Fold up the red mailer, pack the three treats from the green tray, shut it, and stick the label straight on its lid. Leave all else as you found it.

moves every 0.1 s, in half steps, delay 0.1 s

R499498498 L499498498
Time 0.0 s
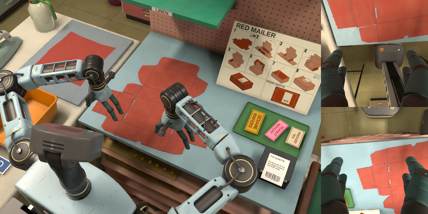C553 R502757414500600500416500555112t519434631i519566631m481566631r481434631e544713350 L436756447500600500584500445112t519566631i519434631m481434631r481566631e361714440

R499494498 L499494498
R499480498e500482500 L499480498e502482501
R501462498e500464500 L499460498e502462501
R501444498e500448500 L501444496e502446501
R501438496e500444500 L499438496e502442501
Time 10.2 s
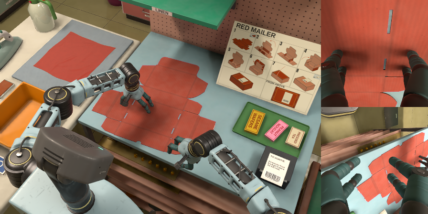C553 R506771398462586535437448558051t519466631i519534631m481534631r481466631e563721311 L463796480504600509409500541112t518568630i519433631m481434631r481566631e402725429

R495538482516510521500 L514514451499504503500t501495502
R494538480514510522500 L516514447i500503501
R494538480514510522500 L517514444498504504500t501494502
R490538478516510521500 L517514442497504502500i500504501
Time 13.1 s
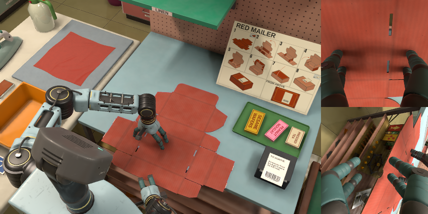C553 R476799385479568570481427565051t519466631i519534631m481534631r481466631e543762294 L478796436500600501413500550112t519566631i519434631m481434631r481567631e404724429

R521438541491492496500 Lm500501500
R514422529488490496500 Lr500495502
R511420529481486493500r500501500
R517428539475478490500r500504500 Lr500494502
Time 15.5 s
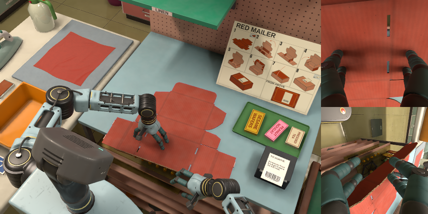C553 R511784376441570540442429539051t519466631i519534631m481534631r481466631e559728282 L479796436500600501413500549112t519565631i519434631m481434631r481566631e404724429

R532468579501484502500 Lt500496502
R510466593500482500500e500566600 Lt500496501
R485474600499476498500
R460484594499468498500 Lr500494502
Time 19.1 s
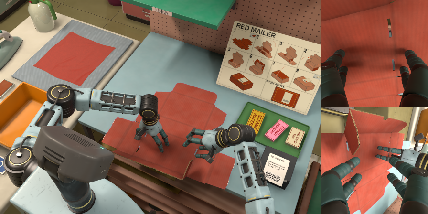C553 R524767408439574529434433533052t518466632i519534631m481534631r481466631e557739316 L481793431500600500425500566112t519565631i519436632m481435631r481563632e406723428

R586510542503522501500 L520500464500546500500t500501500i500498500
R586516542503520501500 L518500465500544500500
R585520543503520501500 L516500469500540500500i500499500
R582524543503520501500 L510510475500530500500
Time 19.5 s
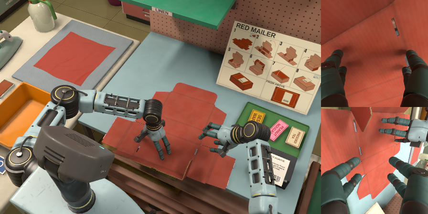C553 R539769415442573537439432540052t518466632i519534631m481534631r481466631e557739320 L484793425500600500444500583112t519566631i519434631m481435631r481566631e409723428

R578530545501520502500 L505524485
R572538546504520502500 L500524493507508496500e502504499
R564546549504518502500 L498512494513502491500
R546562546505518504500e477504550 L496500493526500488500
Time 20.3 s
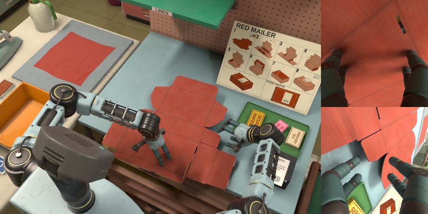C553 R555786429446568549450427546052t518466632i519534631m481534631r481466631e550741333 L485794423511597520450488586112t519566631i519434631m481434631r481566631e407721428

R460522523 Li500501500m500499500
R446504530 L500506500501500502500
R437490535499500498500 L499510503488500508500
R432470539496500493500 L502516506478500514500
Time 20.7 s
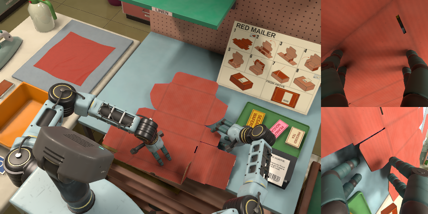C553 R548788433447569550450427547052t518466632i519534631m481534631r481466631e548743335 L485794423512597522450486585112t519566631i519434631m481434631r481566631e407721428

R428450543490500488500 L501518509469498518500i500501501
R417448545486500485500t500500499 L503520508469498518500
R410464548485500484500 L502520506470500517500
R402494548485500484500 L499518503479500511500
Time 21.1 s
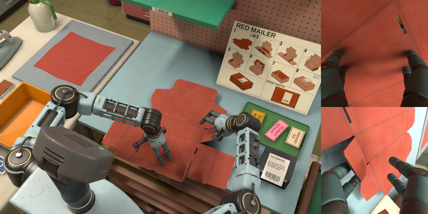C553 R535781441452575545445434552054t518464631i519534631m481534631r481466631e546740341 L485796423503600505450497587112t519566631i519434631m481434631r481566631e409723428

R404522547484500482500t500503500e456484561
R419546537485500484500 Lt499500500
R440560529486500485500 L497512499
R464550518t500502500 Lt499499500r500499501
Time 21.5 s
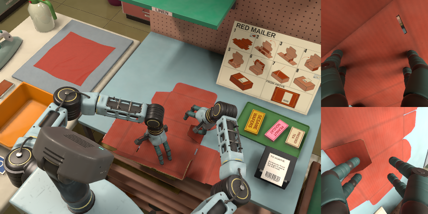C553 R522787447459583538439444557052t518466631i519534631m481534631r481466631e539739350 L485796424500600500450500587112t519567631i519434631m481434631r481567631e411724427

hold
R494498502
R496478498t500499501
R500448496t501498501 Lt500498501
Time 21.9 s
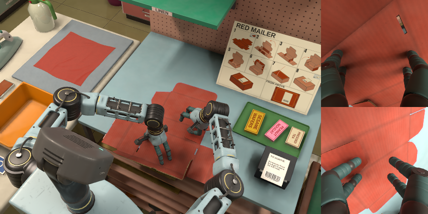C553 R520789448461585536438447558050t518468631i519534631m481534631r481466631e537738352 L485796424501600500450500587112t518567631i519434631m481434631r481567631e411724427

R505420492 Lr500498501
R505414492t500499500 Lm500501500
R505424492t500499500
R499450487498494497500 L497494499
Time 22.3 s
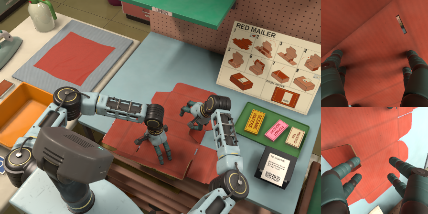C553 R520777447461585537438447558052t519466631i519534631m481534631r481466631e540735351 L485796424500600500450500587112t518566631i519434631m481434631r481567631e411724427

R493476478496488493500 L497472499
R487496465492478488500 L497468499e498478504
R482504452490472485500 L497472499e504482502
R477506446488468481500 Lt500501500r500501500
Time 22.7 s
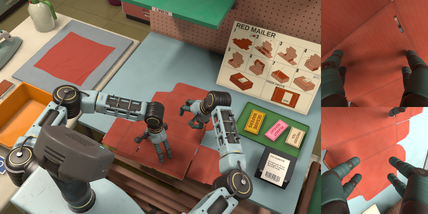C553 R519774443463588530430452553052t519466631i519534631m481534631r481466631e542734349 L485792424500600500450500587112t518565631i519434631m481434631r481565632e410722428

R478508443486466483500 Li500500499r500501499
R479508449486468483500 L499498498
R482508457489472486500e503490501 Li500499500
R486506471492482491500 Li500499500
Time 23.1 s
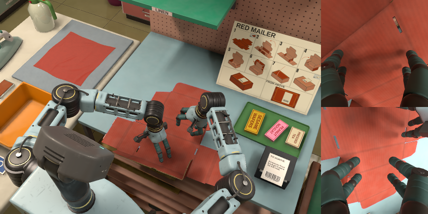C553 R516776434468593518417463543052t519466631i519534631m481534631r481466631e543733348 L485792424500600500450500587112t518566631i519434631m481434631r481566631e410721428

hold
R496500490
hold
hold
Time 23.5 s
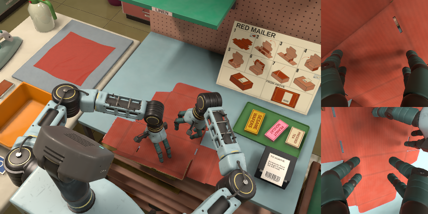C553 R515776432469594515415465540052t519466631i519534631m481534631r481466631e544732348 L485792424500600500450500587112t518566631i519434631m481434631r481566631e410721428

R499500498
hold
hold
R496500498
L496498498
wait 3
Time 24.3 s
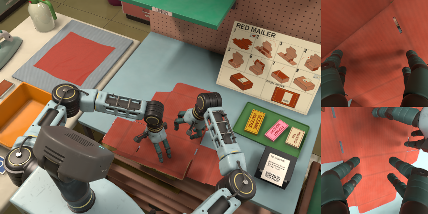C553 R515776432469594515415465540052t519466631i519534631m481534631r481466631e544732348 L485792424500600500450500587112t518566631i519434631m481434631r481566631e410721428

R499498498 L490474506501492502500t500497500i500504500m500504500r500496500
L478448514500482500500t500488500i500512500m500513500r500488500
L470426517495472496500i500512500r500488500
R498498497501498497500 L467422512486468490500t500490500i500511500m500511500r500488500
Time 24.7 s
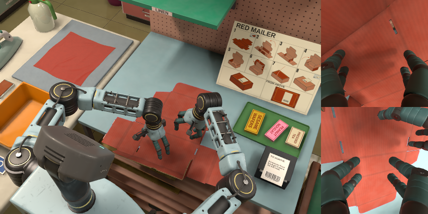C553 R515776432468594515415465540052t519466631i519534631m481534631r481466631e544732348 L483785425501600499444501583097t518556632i519443631m481444631r481557631e406719429

R493500493500492493500 L468432506478468483500t500490500i500511500m500511500r500489500
R490500488500482488500 L469448500472470478500t500489500i500511500m500512500r500488500
R484504479498472485500 L462462496472470475500t500490500i500511500m500512500r500488500
R481508470497466481500 L451472493476468473500t500490500i500511500m500511500r500489500
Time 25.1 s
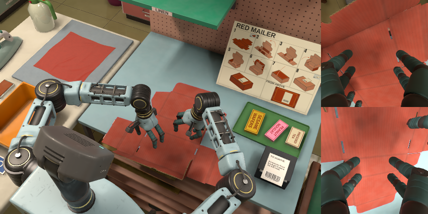C553 R514777431472595512411470533052t519466631i519534631m481534631r481466631e543732349 L478776426513598487431518570073t518544632i519455631m481456631r481544631e394718430

R475514461498462478500 L436476489478466473500t500490500i500511500m500510500r500490500
R473518453497460476500 L423480483480466472500t500494499i500509499m500510499r500491499
R469524448497458476500 L412482473480464472500i500503500m500504500r500496500
R469530444497458476500 L405486466482464471500t500493499i500510499m500510499r500490499
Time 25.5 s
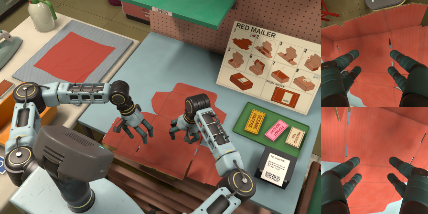C553 R510779424483598506402482513052t519466631i519534631m481534631r481466631e544732348 L467772424531593481423537553054t518535631i519465631m481467631r481534631e373720427

R467538438497458476500 L401488456481466470500t500499500i500501500m500499500r500501500
R468548435497460476500 L402492446482470469500r500502500
R469562437496464479500 L409498432480476465500
R473570443496472483500e501520490 L422510419479482463500t500501500i500498500
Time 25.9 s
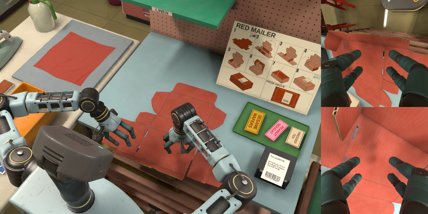C553 R505787414496600502401496490052t519466631i519534631m481534631r481466631e545734346 L451771416551583479424555534051t518534631i519467631m481467631r481533631e348719414

R483568461498482489500 L441540419482488464500
R490558478 L459570429486492471500
R498540489 L477588453490496480500
R501520497500498500500 L494586480
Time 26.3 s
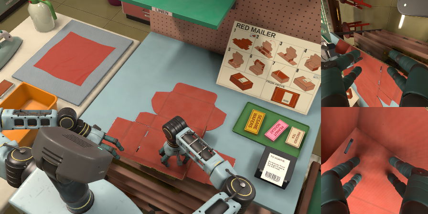C553 R503795409500600501402501483052t519465631i519534631m481534631r481466631e545737345 L444779404566571476433571524052t518534631i519466631m481466631r481534631e337716401

L512552516498502497500
Rt499501500 L531512544
L547476567501506502500e542514547
L562458575501510502500
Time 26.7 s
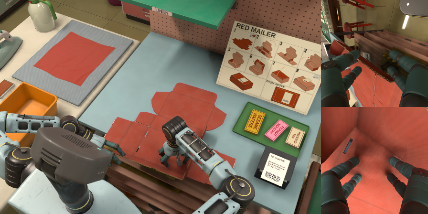C553 R503795409500600501402501482052t519465631i519534631m481533631r481466631e544737345 L447784409567569474435572524052t518534631i519466631m481466631r481534631e341720406

Rt499501500 L580452565501518502500
Ri500501501 L594458551500526500500
Rt500502500 L605476531500536500500r500498500
Rm500502501 L607496512502542499500r500497500
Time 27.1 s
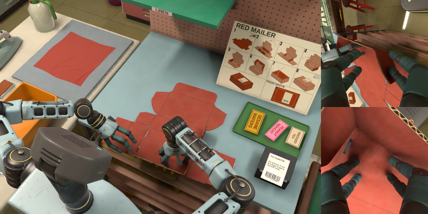C553 R503795409500600501402500482052t518465631i519534631m481533631r481466631e545737345 L460778418563570466438572533052t518534631i519466631m481466631r481536631e354723418

L602510485502544499500r500496500
L590516462502542499500e610526542
Rt500502501i500501502r500500501 L567522441502534499500r500498500e583520526
L542530433500522500500t500498500r500501500e554516513
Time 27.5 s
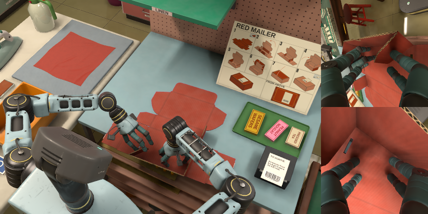C553 R503795409500600501402500482052t519466631i519534631m481534631r481466631e545737345 L475780414553570452448572547053t518535631i519466631m481466631r481533631e372728426

L520524449r500501500
L507510470500504500500
Rt500501500 L497478492
Ri500501501 L493446504
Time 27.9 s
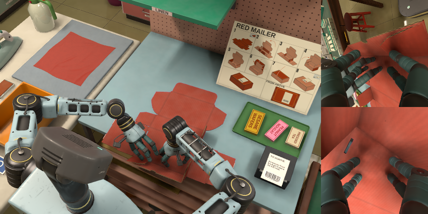C553 R503795409500600500402500482051t519466631i519534631m481534631r481466631e544737345 L477782408550570449451571549051t518534631i519466631m481466631r481534631e375729426

L489424512
Rr500499500 L487418513
L491440508t500500501
Rt500501500
